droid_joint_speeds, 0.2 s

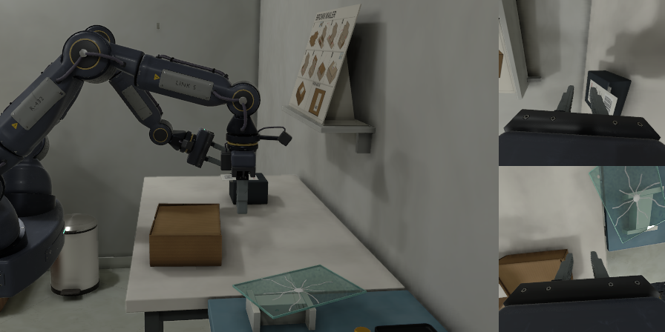R joints -24 50 -42 60 11 76 -4, 602 -222 164, 1 0 -100, -8 -100 0, 34. L joints 6 32 -15 109 -26 -33 -85, 628 326 145, 93 -1 -37, -37 0 -93, 30. Torso joints 469. Base. Camera 468 -1305 496, 13 97 -22, 99 -13 3

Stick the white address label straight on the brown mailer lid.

[0.03, 0.04, 0.01, -0.06, 0.01, 0.02, 0.00, 0.70, 0.00, 0.03, 0.00, -0.04, 0.01, 0.02, 0.00, 0.72, 0.000, -0.211, 0.096, 0.06]
